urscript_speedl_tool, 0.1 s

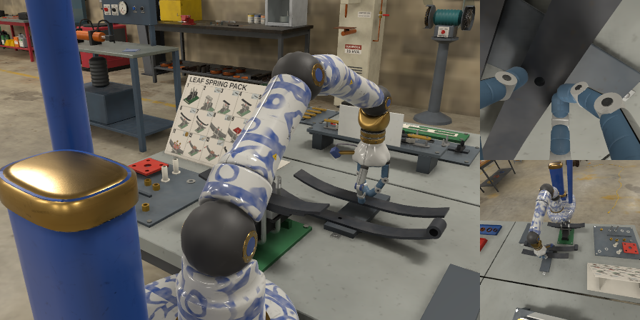R 331 520 1045, 5 100 5, 61 -7 79, 20, tips 0 -43 145, 5 3 146, -4 3 146. Base. Camera 1441, -1 38 93, 100 2 0

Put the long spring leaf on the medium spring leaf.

speedl(in_tool([0.071, -0.117, -0.178, 0.08, -0.03, 0.00]), a=5)
rq_move(178)
set_thumb([0.000, 0.000, 0.000])
set_index([0.000, 0.000, 0.000])
set_middle([0.000, 0.000, 0.000])
set_base([0.000, 0.000, 0.00])
